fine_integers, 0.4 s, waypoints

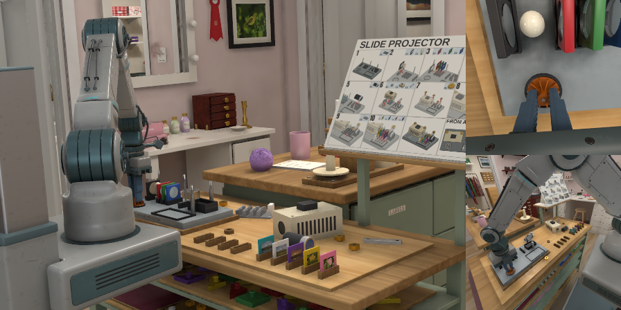R 480 374 66, 0 0 -100, -11 -99 0, 14. Base. Camera -792 -1128 505, 74 65 -17, 65 -75 -5
48033,37407,6573,31337,-1720,-16,1354,0,0,0

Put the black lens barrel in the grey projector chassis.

48020,36853,8238,31367,-1721,-14,2368,17,0,3
